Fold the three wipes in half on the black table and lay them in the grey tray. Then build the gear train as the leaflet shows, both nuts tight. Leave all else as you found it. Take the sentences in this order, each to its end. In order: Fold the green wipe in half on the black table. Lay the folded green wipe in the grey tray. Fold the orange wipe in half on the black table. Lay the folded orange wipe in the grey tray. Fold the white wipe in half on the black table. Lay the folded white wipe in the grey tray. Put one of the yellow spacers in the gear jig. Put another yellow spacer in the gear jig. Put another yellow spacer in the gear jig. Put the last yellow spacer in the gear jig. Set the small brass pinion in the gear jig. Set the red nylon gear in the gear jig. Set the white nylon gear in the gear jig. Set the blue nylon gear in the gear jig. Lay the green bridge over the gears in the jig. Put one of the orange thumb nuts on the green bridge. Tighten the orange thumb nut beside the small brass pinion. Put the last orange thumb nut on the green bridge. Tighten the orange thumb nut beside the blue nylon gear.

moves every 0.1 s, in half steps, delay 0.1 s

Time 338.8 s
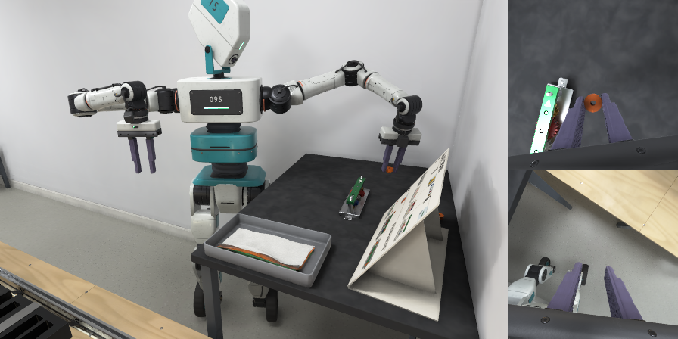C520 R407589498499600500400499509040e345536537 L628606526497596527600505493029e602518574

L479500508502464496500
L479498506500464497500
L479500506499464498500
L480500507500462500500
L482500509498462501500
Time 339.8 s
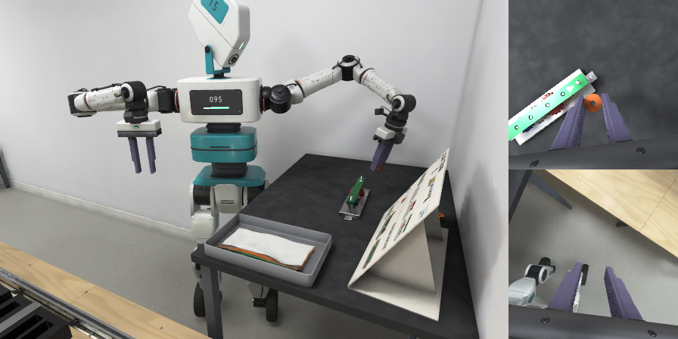C520 R407589498499600500400499509040e345536537 L618606530483596520583503556029e599513580

L478500507500466503500
L476500508500468503500
L476500508500470503500
L474500509500472500500
L472502509500474500500
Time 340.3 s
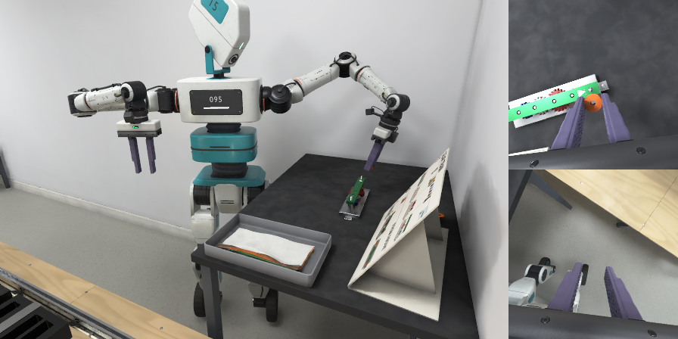C520 R407589498499600500400499509040e345536537 L612606532476596513561505579029e597510585

L470504510500478500500
L482504506500486500500
L493502500
hold
hold
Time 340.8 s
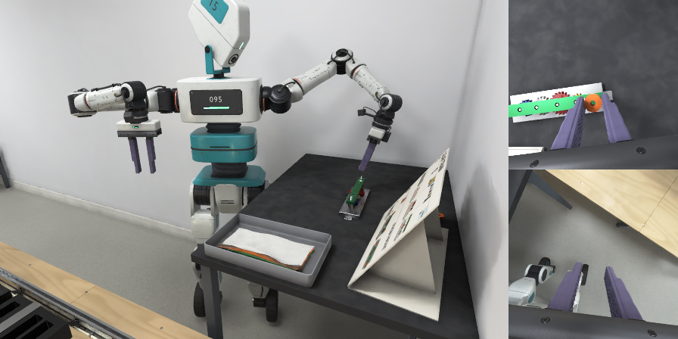C520 R407589498499600500400499509040e345536537 L606607534474596509547504588029e594507588

L501510502
L501522502
L503524500
L502518499
L500514500
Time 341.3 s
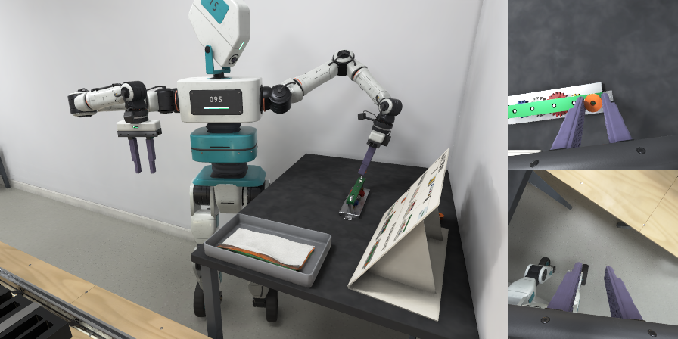C520 R407589498499600500400499509040e345536537 L606611534474596509548504588029e595508587

L500512500500498500500
L502508499
L502504499
hold
hold
L502504499500516500500
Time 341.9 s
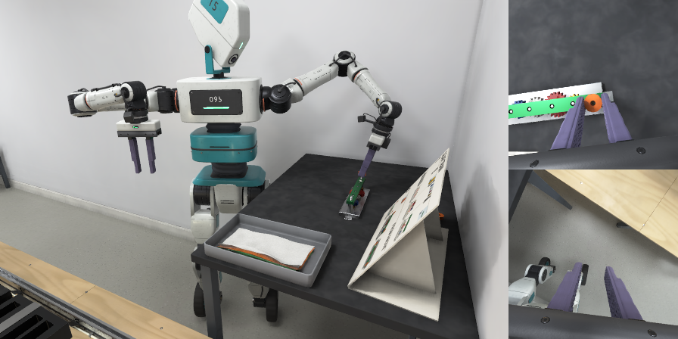C520 R407589498499600500400499509040e345536537 L606613534474596509547504588029e596509586

L502504499500530500500
L502502499500536500500
L502500499500536500500e506510495
L502500499499536498500
L502500499499536498500
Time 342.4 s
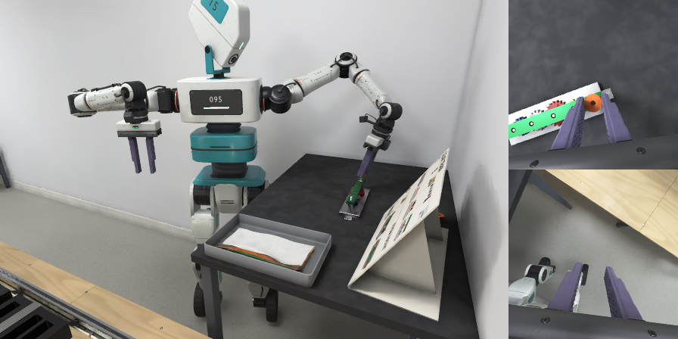C520 R407589498499600500400499509040e345536537 L606613534477596516567504574029e597511584

L502500499498534501500
L502500499498534501500
L502500499500536500500
L500500497499536498500
L500500497499534498500
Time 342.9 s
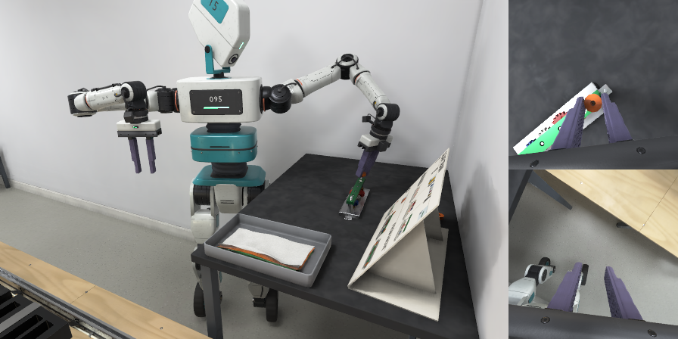C520 R407589498499600500400499509040e345536537 L606613535483596522588504548029e598512582

L500500497500534500500
L500500497498534501500
L500500497498536501500e501506502
L500498497498536501500
L500498497500534500500
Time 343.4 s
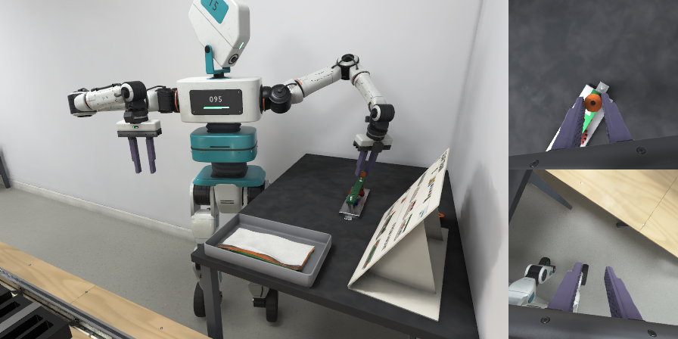C520 R407590498499600500400499509040e345536537 L606613535491596527599504516029e599513581

L500500497499534498500
L500500497497536500500
L500500497498536501500
L500500497498534501500
L498500497500534500500
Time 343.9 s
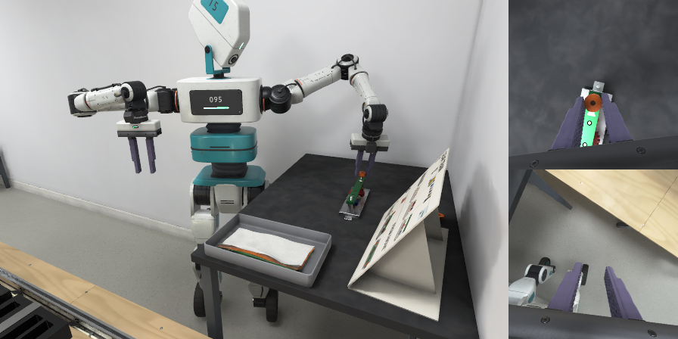C520 R407589498499600500400499509040e345536537 L606613535501596528598504483029e598512581

L498500497500536500500
L498500497498536501500
L499500498498534501500e498502511
L498498497498534501500
L498500497500534500500
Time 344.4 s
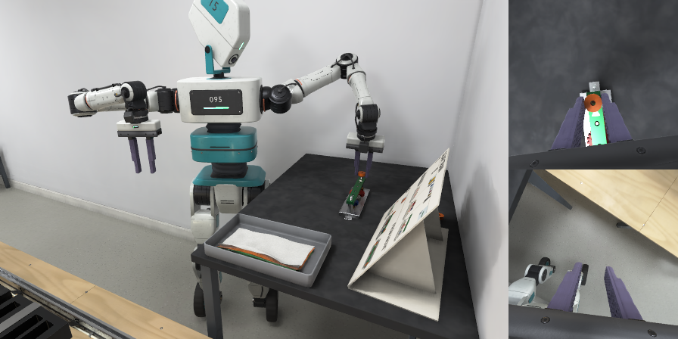C520 R407589498499600500400499509040e345536537 L606613535510596526587504452029e598512582

L498500497500520500500
L498500497498506501500
hold
hold
L499500498498514501500
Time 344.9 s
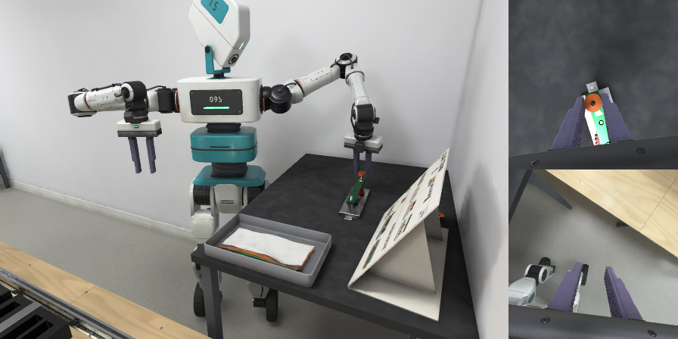C520 R407589498499600500400499509040e345536537 L607613535514596524579504438029e598511583

L500500500498530501500
L500500500500536500500
L500500500500534500500
L500500500500534500500
L500500500501534502500
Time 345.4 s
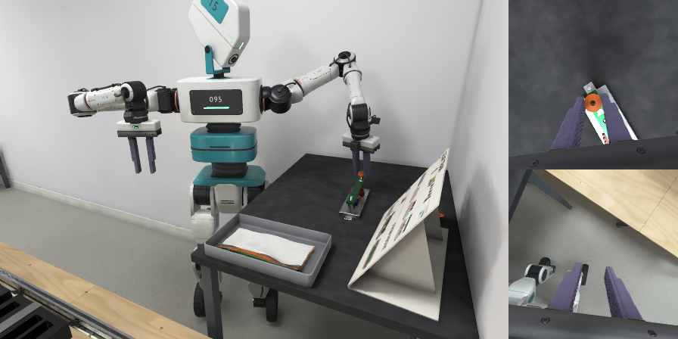C520 R407589498499600500400499509040e345536537 L607613535520596520561504421029e596509585

L500500500501534502500
L500500500500536500500
L500500500500536500500e493496518
L500500500500534500500
L500500500500534500500
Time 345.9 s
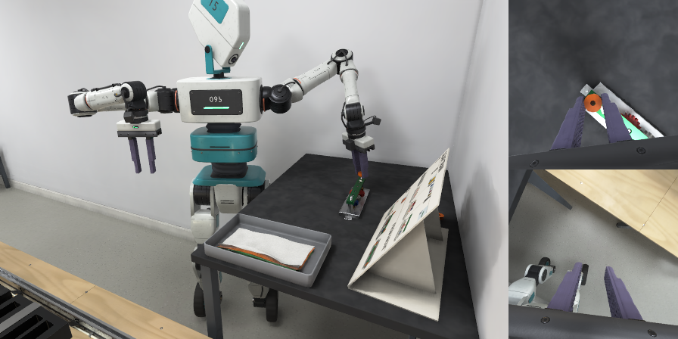C520 R407589498499600500400499509040e345536537 L607613534525596513531504405029e594507589

L498502501500534500500
L500500500500534500500
L500500500500534500500
L500500500500536500500
L499500498500536500500
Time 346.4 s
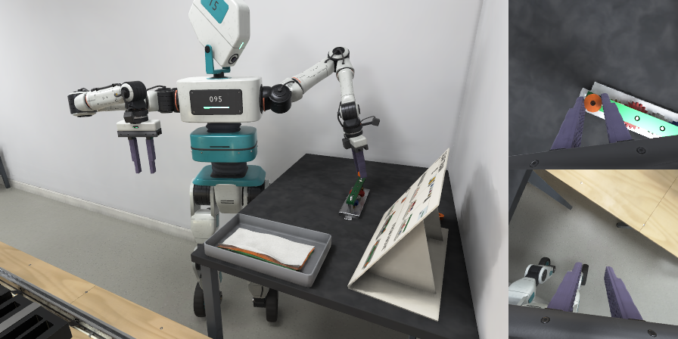C520 R407589498499600500400499509040e345536537 L607613534527596505502504400029e591505593

L500500500500534500500e487496520
L500500500500534500500
L500500500500534500500
L500500500500534500500
L500500500500534500500
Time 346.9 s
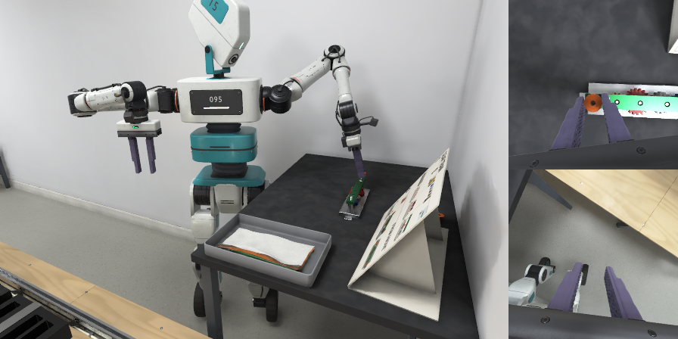C520 R407589498499600500400499509040e345536537 L607614534527596494466504406029e588503598

L500500500500536500500
L500500500500536500500
L500500500500534500500e488498514
L500500500500534500500
L500500500500532500500
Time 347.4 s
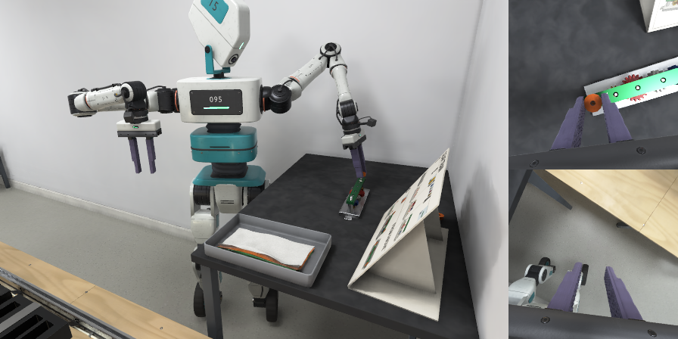C520 R407590498499600500400499509040e345536537 L607614534524596486437504422029e584501601

L500498500500520500500
hold
hold
hold
hold
L500496500
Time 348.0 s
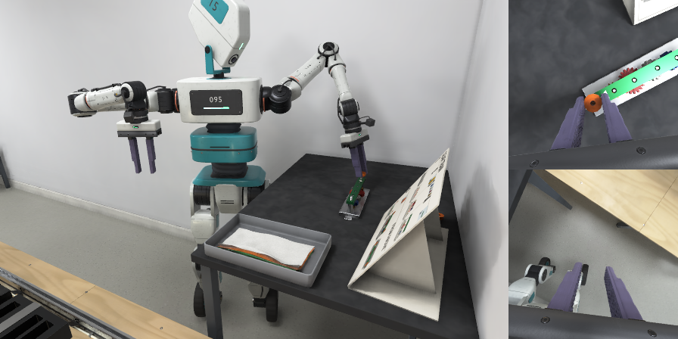C520 R407589498499600500400499509040e345536537 L607613534521596482426504433029e583500603

L500494500
hold
L500498500
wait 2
L500502500
L500504500
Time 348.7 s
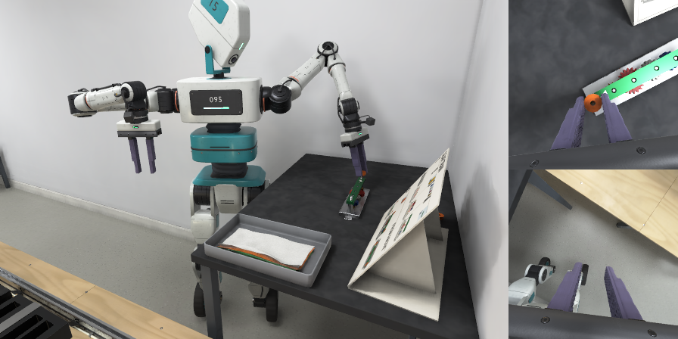C520 R407589498499600500400499509040e345536537 L607612534521596482426504433029e582499603

L500506500
L500506500
L500504500
L500504500
hold
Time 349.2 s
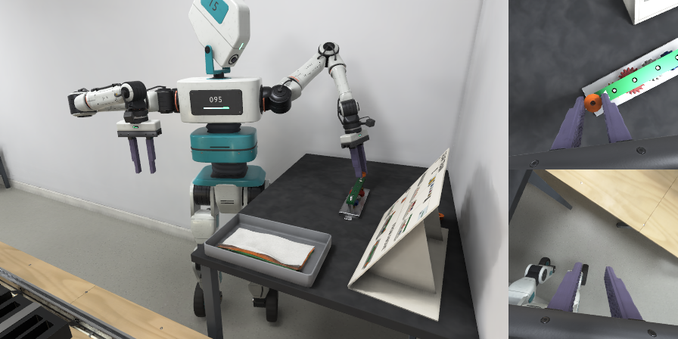C520 R407589498499600500400499509040e345536537 L607614534521596482426504433029e583500603

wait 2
L500502500
hold
L500504500
hold
L500504500
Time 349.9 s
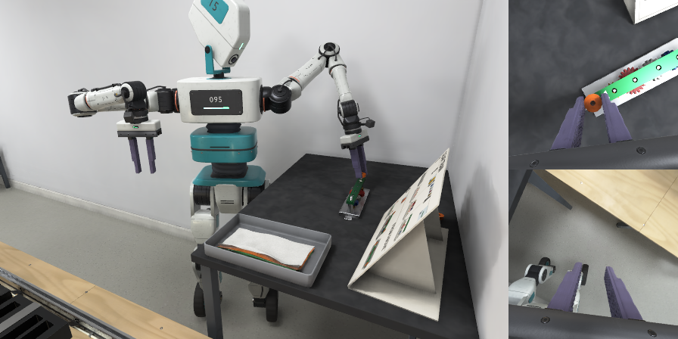C520 R407589498499600500400499509040e345536537 L607615534521596482426504433029e583500602

hold
hold
hold
L498500501501500502516
hold
L498498501
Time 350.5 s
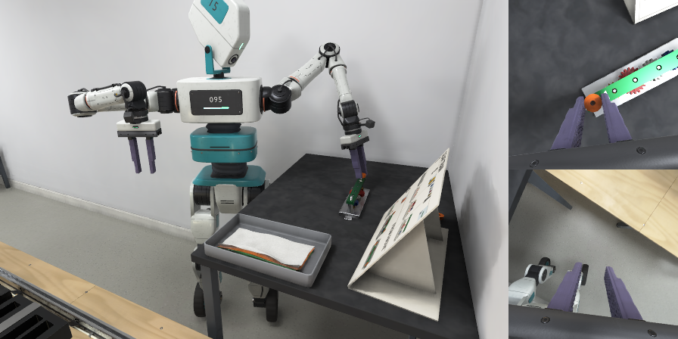C520 R407590498499600500400499509040e345536537 L607615534521596482426504433029e583500602

hold
hold
hold
hold
hold
L500500500502492506500
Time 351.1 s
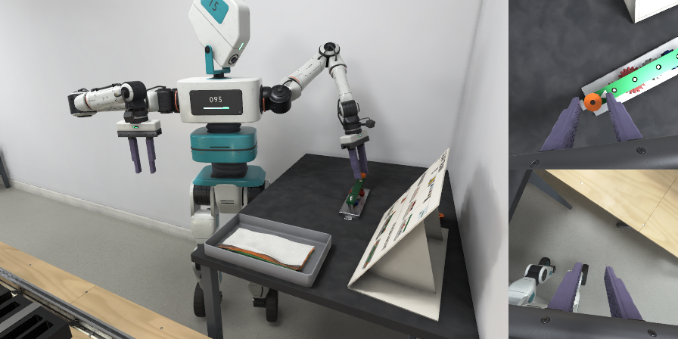C520 R407589498499600500400499509040e345536537 L607615534521596482426504433045e583500602

L500500500507482512500
L500498500509478518500
L500498500509478518500
L500498500509478516500
L498500501509476516500
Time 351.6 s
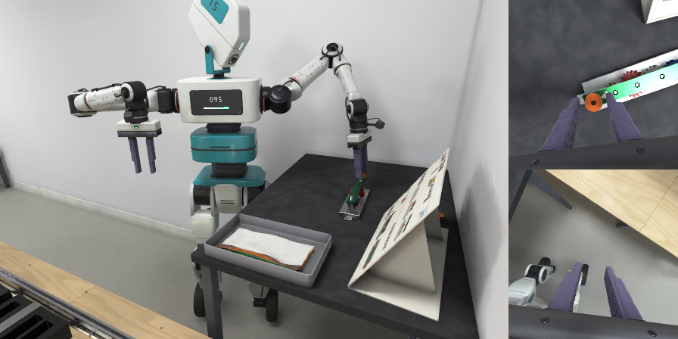C520 R407589498499600500400499509040e345536537 L607614534510599491438500421045e586501599

L500498500509476516500
L500498500511480514500
L500500500507488510500
hold
hold
